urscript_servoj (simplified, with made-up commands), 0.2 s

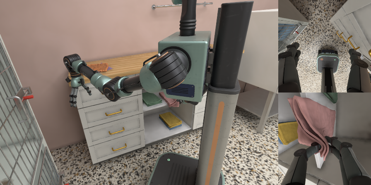R joints -51 33 84 -83 -46 148, 185 -605 522, 63 -68 -38, 25 -28 93, 1, tips 0 -11 146, 12 6 147, -12 6 147. L joints 57 -16 57 -10 -115 100, 639 91 809, 0 0 -100, 0 -100 0, 126, tips 0 75 145, 12 -74 147, -12 -74 147. Torso joints 528. Camera -54 730 1249, 39 -81 -44, -91 -40 -7
right: servoj([-0.8865, 0.5727, 1.4747, -1.4401, -0.7977, 2.5869])
right: rq_move(254)
right: set_thumb([0.000, -0.011, 0.146])
right: set_index([0.012, 0.006, 0.147])
right: set_middle([-0.012, 0.006, 0.147])
left: servoj([0.9998, -0.2856, 0.9989, -0.1700, -2.0122, 1.7403])
left: rq_move(0)
left: set_thumb([0.000, 0.075, 0.145])
left: set_index([0.012, -0.074, 0.147])
left: set_middle([-0.012, -0.074, 0.147])
set_torso([0.528])

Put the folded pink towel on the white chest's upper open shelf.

right: servoj([-0.8773, 0.5387, 1.5189, -1.3848, -0.8215, 2.5012])
right: rq_move(255)
right: set_thumb([0.000, 0.020, 0.126])
right: set_index([0.012, -0.018, 0.133])
right: set_middle([-0.012, -0.019, 0.133])
